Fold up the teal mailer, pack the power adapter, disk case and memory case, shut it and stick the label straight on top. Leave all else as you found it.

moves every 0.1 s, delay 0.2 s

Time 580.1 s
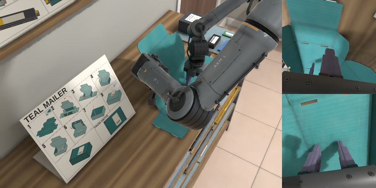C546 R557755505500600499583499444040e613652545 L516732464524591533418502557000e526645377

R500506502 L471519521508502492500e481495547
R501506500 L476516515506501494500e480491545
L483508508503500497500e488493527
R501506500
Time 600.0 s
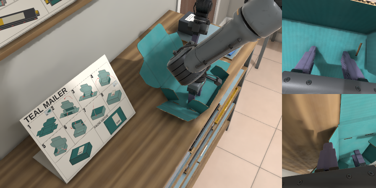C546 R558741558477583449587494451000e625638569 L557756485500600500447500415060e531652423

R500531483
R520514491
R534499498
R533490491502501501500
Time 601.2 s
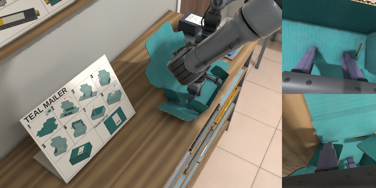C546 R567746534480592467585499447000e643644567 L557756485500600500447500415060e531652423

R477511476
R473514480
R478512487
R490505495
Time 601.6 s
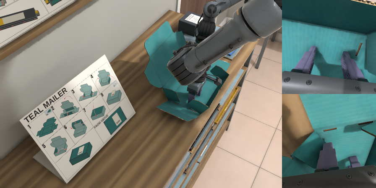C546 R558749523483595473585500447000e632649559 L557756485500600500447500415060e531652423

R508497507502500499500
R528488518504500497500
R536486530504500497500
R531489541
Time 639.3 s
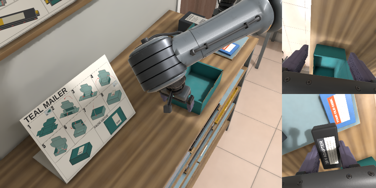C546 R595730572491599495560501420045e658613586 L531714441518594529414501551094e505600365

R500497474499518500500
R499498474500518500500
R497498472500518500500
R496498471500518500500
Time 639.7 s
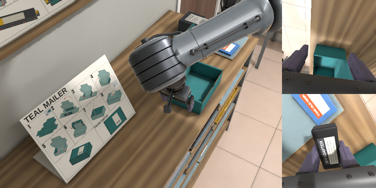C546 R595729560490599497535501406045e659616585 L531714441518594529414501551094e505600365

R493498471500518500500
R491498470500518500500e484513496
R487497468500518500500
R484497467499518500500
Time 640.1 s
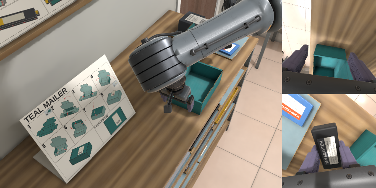C546 R592728547490599500508501400045e654621583 L531714441518594529414501551094e505600365

R482498464499518500500
R478498463500518500500
R476499462500518499500
R476499463500518500500
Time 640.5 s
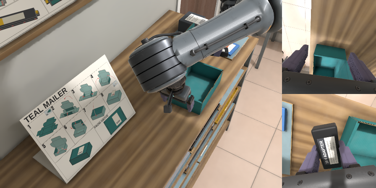C546 R583727532490599502480500402045e643631578 L531714441518594529414501551094e505600365

R476501463500518500500e463522475
R478507465500517500500e465521472
R484523474500512500500e479519475
R492540486500507500500e492516481
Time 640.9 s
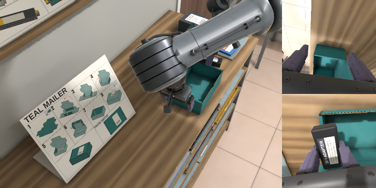C546 R573729516491599505455500411045e627641567 L531714441518594529414501551094e505600365

R498549496e499512486
R500549500e500510488
R500536501e499507491
R500521502500500501510e500504495
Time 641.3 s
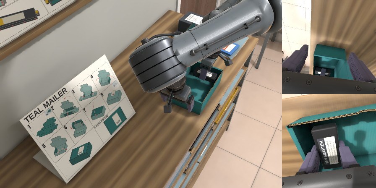C546 R570749512492600506449501414045e624647559 L531714441518594529414501551094e505600365

R500509501500500500508
R501503501500500500500
hold
hold
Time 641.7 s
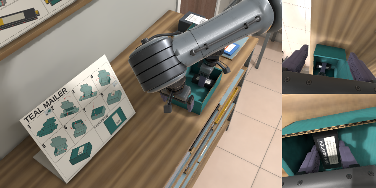C546 R570754512492599506449501414045e624649557 L531714441518594529414501551094e505600365

hold
hold
hold
R501477499
R502455499e505491514
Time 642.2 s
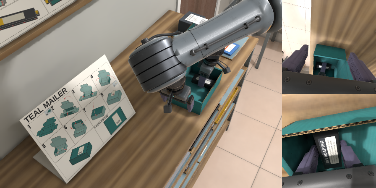C546 R570754512492599506449501414053e624649558 L531714441518594529414501551094e505600365

R504448504500497499500e503487516
R508452510500494498540e502486516
R513466519501489497500
R518483527501485495500
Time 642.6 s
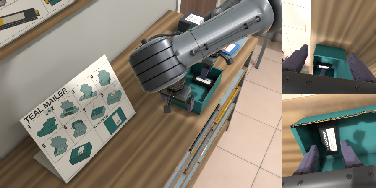C546 R572736513492600505452501412053e626643564 L531714441518594529414501551094e505600365

R520493530501483494500
R520497530501482494500
R519498530501482495500
R519499531501482495500
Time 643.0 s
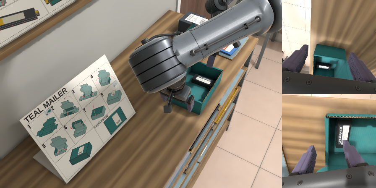C546 R580729524497600505473505404078e632637572 L531714441518594529414501551094e505600365

R520500531501482495500
R519500531501483495500
R519500530501483495500e512484511
R519500530501482495500e511484510
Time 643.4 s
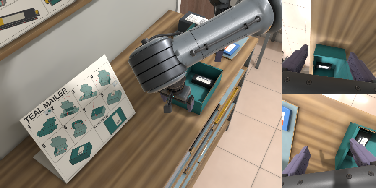C546 R589729538503600507501507400093e639630578 L531714441518594529414501551094e505600365

R518501530501482495500
R519503529501483495500
R518503528502483495500
R518503527501482495500
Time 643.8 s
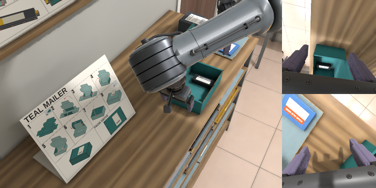C546 R597729551509599510528507404093e645624582 L531714441518594529414501551094e505600365

R518504527501482495500
R518505528501483495500
R516506527501483495500
R517505528501482495500
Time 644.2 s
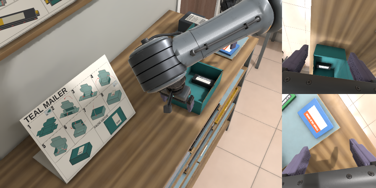C546 R605731563513598514553505416093e650620584 L531714441518594529414501551094e505600365

R517505527501482496500
R517505526502484496500e508491503
R510503515501490497500
R502500505
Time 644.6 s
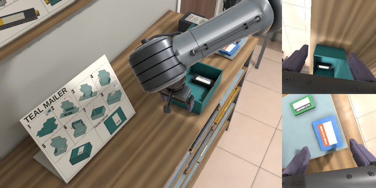C546 R613733575516597519574501433093e654616585 L531714441518594529414501551094e505600365

R500500500
hold
R500502500499500501500
R500509499494500505500
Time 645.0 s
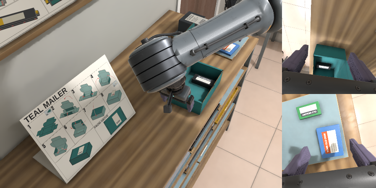C546 R615734577516597520578500437093e655616585 L531714441518594529414501551094e505600365

R500516499488500509500
R501519500486500511500
R499521500486500512500
R499528499488500510500
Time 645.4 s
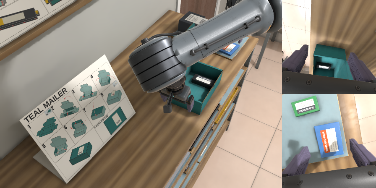C546 R615739577507599509578500437093e660615585 L531714441518594529414501551094e505600365

R499533500491500508500
R499526499495500505500
R501515500498500502500
R500507500
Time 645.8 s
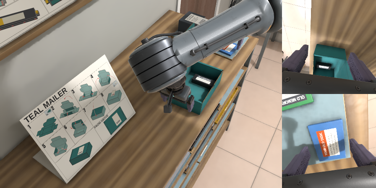C546 R614751577494600493578500437093e660620583 L531714441518594529414501551094e505600365

hold
hold
R500499500500500500460
R500500500500500500460
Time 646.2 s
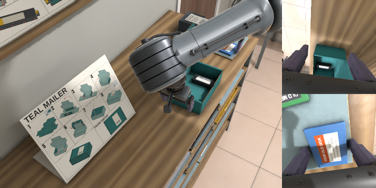C546 R614754577493599492578501437093e660621582 L531714441518594529414501551094e505600365

R500500500500500500460
hold
hold
R500500500500500500460
R500496500500500500490
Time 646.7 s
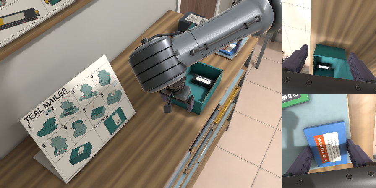C546 R614754577493599492578501437077e660621582 L531714441518594529414501551094e505600365

R500478500500501500490
R500462501500501500490
R500471502500500500500
R500490500
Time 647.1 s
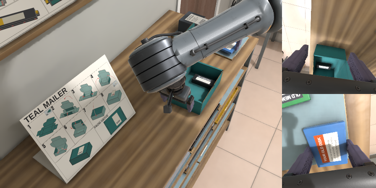C546 R614745577493599493577501436077e664615584 L531714441518594529414501551094e505600365

hold
hold
hold
hold
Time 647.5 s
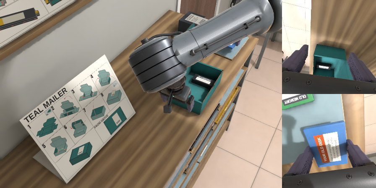C546 R614742577493599492577500437077e665614584 L531714441518594529414501551094e505600365

hold
R494483491500507500500
R487467481500514500500
R485471479500517500500e503489503
R486483479500518500500
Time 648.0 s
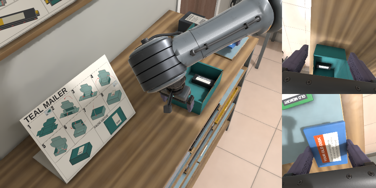C546 R612737574492599493572501431077e668611585 L531714441518594529414501551094e505600365

R485490479500518500500
R486494479500518500500
R486497479499518500500
R486498479499518500500
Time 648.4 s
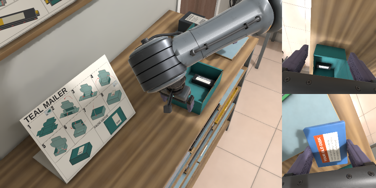C546 R606730565491599496551501414077e666611585 L531714441518594529414501551094e505600365

R486497478500518500500
R485497477500518500500
R483498474500518500500
R481498470500517500500e477516496
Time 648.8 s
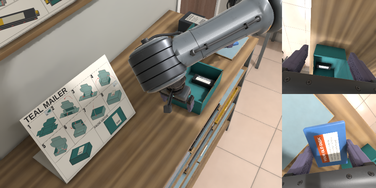C546 R599729556490599498525501403077e661616584 L531714441518594529414501551094e505600365

R477498465500517500500
R474498461500517500500
R474499457500515500500
R474500456500513500500
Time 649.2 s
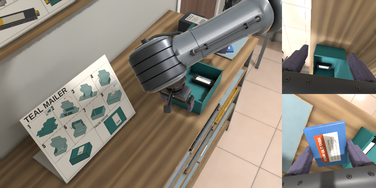C546 R590728542490599501499501400077e649625581 L531714441518594529414501551094e505600365

R473500456500512500500e458526478
R473500455500512500500e456524475
R473499456500511500500
R473499456500511500500
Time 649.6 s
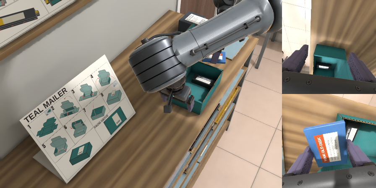C546 R578728522490599503479501402077e631637572 L531714441518594529414501551094e505600365

R473499456500512500500
R473500455500512500500
R473502456500512500500e464513459
R475508459500511500500e469509461
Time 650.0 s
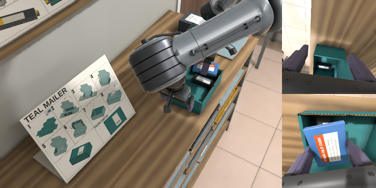C546 R566728503491599505462501408077e614646556 L531714441518594529414501551094e505600365

R483524472500507500500e484508471
R492541486499504500500e497508483
R499550496e503507490
R500548500e502506491
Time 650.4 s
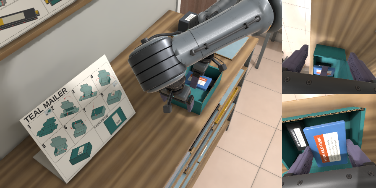C546 R556736488492599506449501414077e605650542 L531714441518594529414501551094e505600365

R500536501
R500522501500499501510
R500510501500500501508
R500502501500500500500
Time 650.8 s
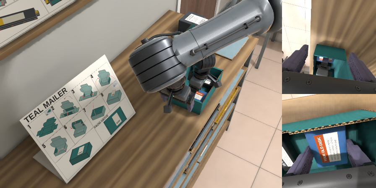C546 R556754487492600506449501414077e606652538 L531714441518594529414501551094e505600365

hold
R500500501
hold
hold
